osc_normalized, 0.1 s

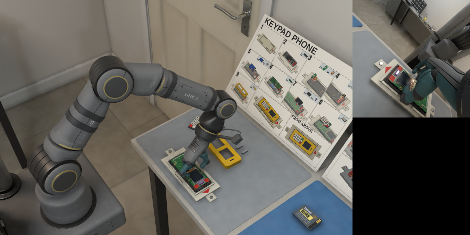R 394 -121 886, 1 -5 -100, -100 0 -1, 25, tips 13 13 91, 13 65 92, 6 37 58. Base. Camera -45 -696 1843, 39 58 -71, 81 -58 -3

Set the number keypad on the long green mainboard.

[0.030, 0.034, 0.015, 0.008, 0.011, 0.103, 0.38, 0.000, 0.000, 0.000, 0.000, 0.000, 0.000, 0.000, -0.002, 0.008, 0.000, 0.000, 0.000]
